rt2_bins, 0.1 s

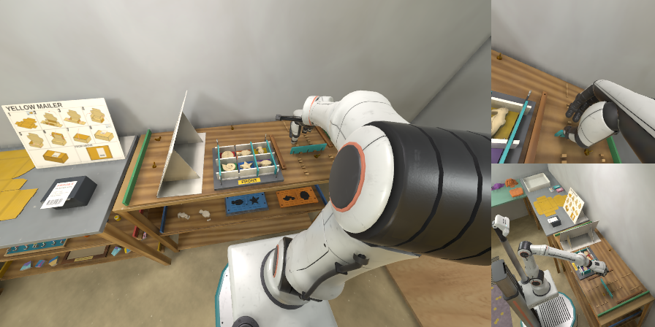R 576 -185 129, 9 -3 -100, 93 -36 10, 18, tips 22 46 177, 33 86 179, 9 86 178, -14 57 94, -31 55 84. Base. Camera 17 143 652, 64 -10 -76, -16 -99 0

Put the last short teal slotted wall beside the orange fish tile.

0 128 124 128 128 128 134 221 128 128 128 128 128 128 128 128 128 128 128 128 128 128 128 128 128 128
